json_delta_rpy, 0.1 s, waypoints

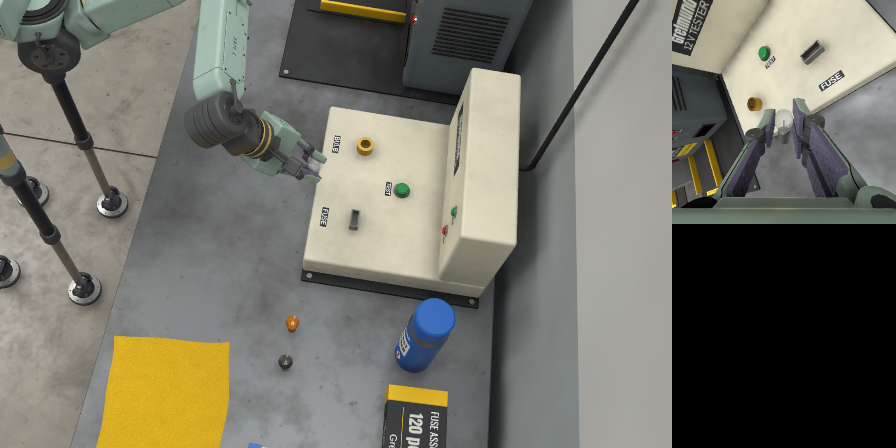R 760 -199 154, 58 28 -77, -43 -70 -57, 20. Camera 808 -859 1230, 1 46 -89, 99 14 8

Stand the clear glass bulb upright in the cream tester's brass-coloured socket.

{"arm": {"position": {"x": 25.6, "y": 34.3, "z": 0.0}, "rotation": {"roll": -9.2, "pitch": -14.0, "yaw": 10.3}, "grip": 0.13}}
